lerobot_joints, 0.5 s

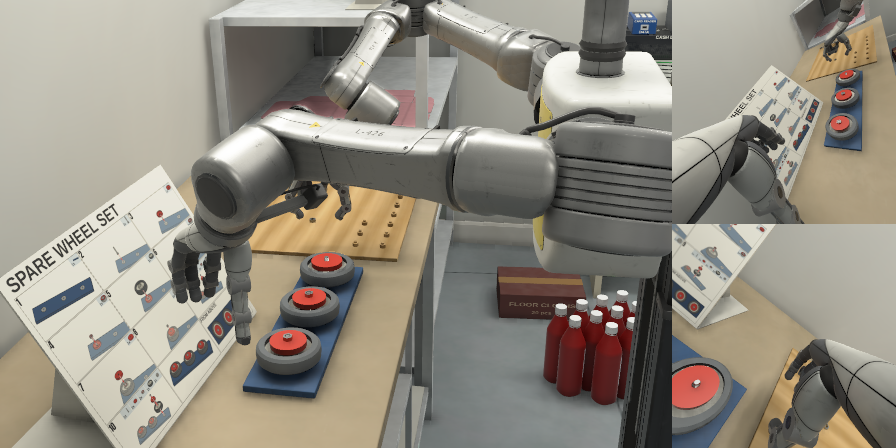R joints 93 63 -91 126 -124 69 -88, 526 -147 97, 0 1 -100, 100 3 0, 39, tips 13 13 129, 16 89 129, 7 47 80, -11 44 71. L joints 63 111 -58 121 123 -50 -23, 501 443 231, 0 0 -100, -71 70 -1, 104, tips 9 10 133, 25 -112 135, 6 -113 135, -11 -113 131. Torso joints 658. Base. Camera 186 1227 708, 20 -89 -41, -98 -20 -4
{"right_j1.pos": 93.0, "right_j2.pos": 63.3, "right_j3.pos": -90.9, "right_j4.pos": 126.3, "right_j5.pos": -123.6, "right_j6.pos": 68.9, "right_j7.pos": -88.5, "right_grip.pos": 37, "right_thumb_x.pos": 12.9, "right_thumb_y.pos": 13.0, "right_thumb_z.pos": 128.5, "right_index_x.pos": 16.2, "right_index_y.pos": 88.8, "right_index_z.pos": 129.4, "right_middle_x.pos": 7.0, "right_middle_y.pos": 47.2, "right_middle_z.pos": 80.1, "right_ring_x.pos": -10.5, "right_ring_y.pos": 43.6, "right_ring_z.pos": 71.0, "left_j1.pos": 63.2, "left_j2.pos": 111.4, "left_j3.pos": -57.8, "left_j4.pos": 120.8, "left_j5.pos": 123.3, "left_j6.pos": -50.4, "left_j7.pos": -22.9, "left_grip.pos": 100, "left_thumb_x.pos": 8.8, "left_thumb_y.pos": 10.0, "left_thumb_z.pos": 133.1, "left_index_x.pos": 24.9, "left_index_y.pos": -112.5, "left_index_z.pos": 134.8, "left_middle_x.pos": 6.5, "left_middle_y.pos": -112.6, "left_middle_z.pos": 135.3, "left_ring_x.pos": -11.3, "left_ring_y.pos": -113.2, "left_ring_z.pos": 131.3, "t1.pos": 657.6, "forward.pos": 0.0, "left.pos": 0.0, "turn_left.pos": 0.0}

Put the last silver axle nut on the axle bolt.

{"right_j1.pos": 90.0, "right_j2.pos": 79.8, "right_j3.pos": -96.4, "right_j4.pos": 119.9, "right_j5.pos": -122.8, "right_j6.pos": 50.3, "right_j7.pos": -108.3, "right_grip.pos": 37, "right_thumb_x.pos": 12.5, "right_thumb_y.pos": 13.1, "right_thumb_z.pos": 129.2, "right_index_x.pos": 16.2, "right_index_y.pos": 88.8, "right_index_z.pos": 129.4, "right_middle_x.pos": 7.0, "right_middle_y.pos": 47.2, "right_middle_z.pos": 80.4, "right_ring_x.pos": -10.5, "right_ring_y.pos": 43.6, "right_ring_z.pos": 71.1, "left_j1.pos": 63.2, "left_j2.pos": 111.4, "left_j3.pos": -57.8, "left_j4.pos": 120.7, "left_j5.pos": 123.3, "left_j6.pos": -50.6, "left_j7.pos": -22.9, "left_grip.pos": 100, "left_thumb_x.pos": 8.8, "left_thumb_y.pos": 10.0, "left_thumb_z.pos": 133.1, "left_index_x.pos": 24.9, "left_index_y.pos": -112.5, "left_index_z.pos": 134.8, "left_middle_x.pos": 6.5, "left_middle_y.pos": -112.6, "left_middle_z.pos": 135.3, "left_ring_x.pos": -11.3, "left_ring_y.pos": -113.2, "left_ring_z.pos": 131.3, "t1.pos": 657.3, "forward.pos": 0.0, "left.pos": -0.2, "turn_left.pos": 0.0}
